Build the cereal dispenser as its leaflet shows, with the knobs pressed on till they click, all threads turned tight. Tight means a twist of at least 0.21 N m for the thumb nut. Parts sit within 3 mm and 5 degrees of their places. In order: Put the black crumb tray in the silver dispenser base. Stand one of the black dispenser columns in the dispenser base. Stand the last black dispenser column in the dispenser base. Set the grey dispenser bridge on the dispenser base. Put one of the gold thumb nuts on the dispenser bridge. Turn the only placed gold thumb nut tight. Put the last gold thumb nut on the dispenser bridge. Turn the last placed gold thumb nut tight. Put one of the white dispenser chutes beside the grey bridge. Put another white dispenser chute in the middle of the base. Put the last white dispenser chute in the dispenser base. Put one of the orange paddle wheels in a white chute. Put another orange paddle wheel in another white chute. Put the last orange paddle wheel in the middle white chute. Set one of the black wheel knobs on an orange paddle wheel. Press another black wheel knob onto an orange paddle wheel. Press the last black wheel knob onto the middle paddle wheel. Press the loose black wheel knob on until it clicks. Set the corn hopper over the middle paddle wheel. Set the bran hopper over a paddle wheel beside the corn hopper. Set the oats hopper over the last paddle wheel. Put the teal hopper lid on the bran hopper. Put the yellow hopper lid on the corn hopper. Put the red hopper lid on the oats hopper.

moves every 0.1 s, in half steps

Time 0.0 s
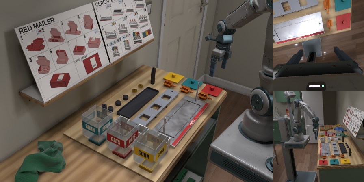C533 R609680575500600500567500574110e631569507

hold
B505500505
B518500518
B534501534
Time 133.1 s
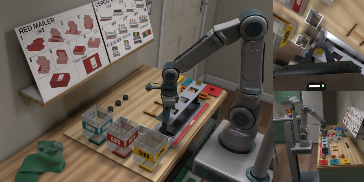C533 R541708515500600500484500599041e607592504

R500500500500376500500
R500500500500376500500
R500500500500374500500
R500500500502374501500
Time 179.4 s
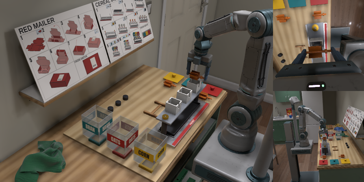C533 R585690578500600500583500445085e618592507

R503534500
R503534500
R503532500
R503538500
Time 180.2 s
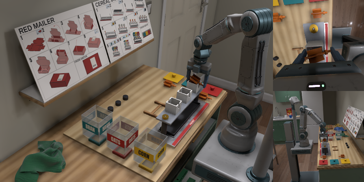C533 R586701578500600500583500445082e614592511

hold
hold
hold
R500508500
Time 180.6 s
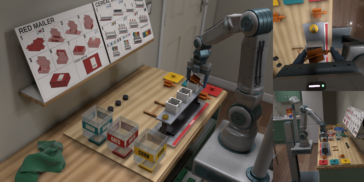C533 R585701578500600500583500445081e614592511

R500518500
R500522500
R500516500
R500508500
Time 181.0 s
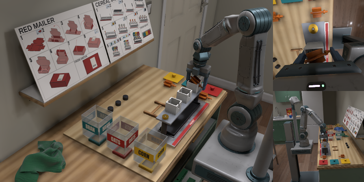C533 R586705578500600500583500445079e612593513

hold
hold
R500502500
R500504500
hold
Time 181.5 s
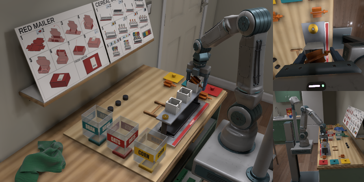C533 R585705578500600500583500445079e612593513

hold
hold
R500502500
R500504500
R500504500
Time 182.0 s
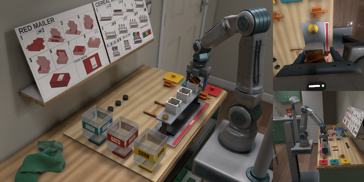C533 R586706578500600500583500445079e612593514

hold
hold
R500500500500500500524
hold
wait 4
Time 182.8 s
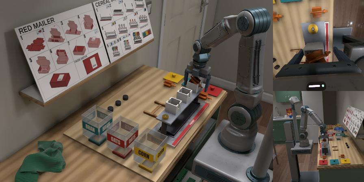C533 R585706578500600500583500445103e611593514

hold
hold
R500498500502500501500
R500494500506500511500
R499490502514500520500
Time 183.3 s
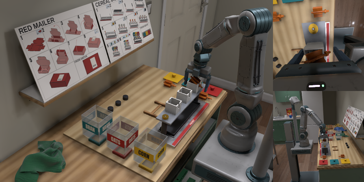C533 R585706578496600502583505445103e613593513

R500486500517500526500
R500484500518500529500
R499484502518500529500
R499484502518500529500
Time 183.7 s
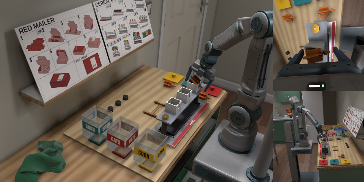C533 R585702578477596515580528447103e621591505

R497482500518500529500
R497482500518500529500
R500482500517500526500
R500484500516500524500
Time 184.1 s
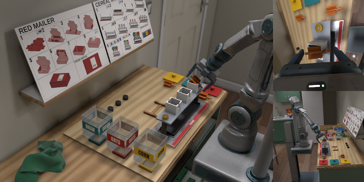C533 R585699578460588526573548452103e629592498

R500490500510500516500
hold
hold
hold
